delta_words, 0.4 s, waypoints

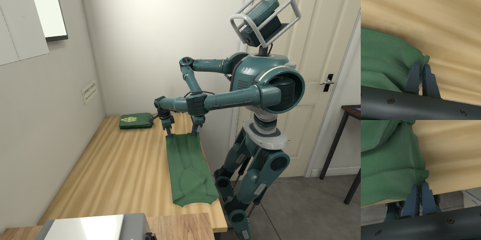R 68 572 992, -18 98 4, -13 -6 99, 7. L -71 574 978, 17 98 8, -15 -6 99, 7. Base. Camera 1458, -1 44 90, 100 2 0

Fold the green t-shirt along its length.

R right 5 up 30 near 20 tipaway 3 close 1 L right 5 up 30 near 20 tipaway 3 close 2 B500500500
